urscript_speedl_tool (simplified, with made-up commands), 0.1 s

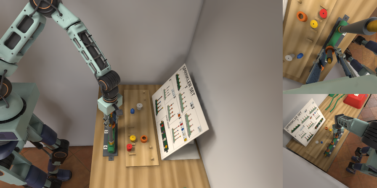R -86 821 581, 0 100 1, -66 0 -75, 34. Base. Camera 912, 6 72 69, 100 -8 0

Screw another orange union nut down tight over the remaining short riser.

speedl(in_tool([0.000, 0.000, 0.006, 0.02, 0.00, 2.11]), a=5)
rq_move(254)
set_base([0.000, 0.000, 0.00])
